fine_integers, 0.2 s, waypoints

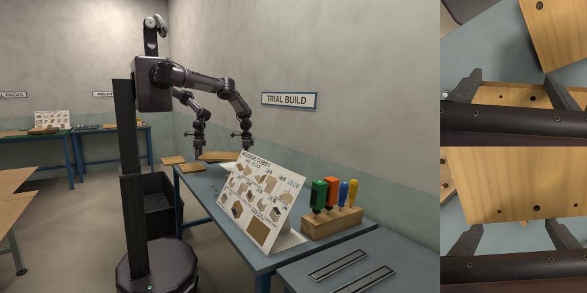R 586 -129 140, 3 -3 -100, 55 84 -1, 90. L 322 44 134, -3 3 -100, 55 84 0, 90. Base. Camera -156 -1305 556, 41 88 -24, 90 -43 0
58585,-12854,14016,8821,29750,-389,9008,32170,4425,13379,-8873,-29732,-242,9020,0,0,0

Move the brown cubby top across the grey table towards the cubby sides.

55689,-9365,12966,7245,30494,-65,9000,30053,3737,12950,-7421,-30405,-56,9000,37,-70,-5
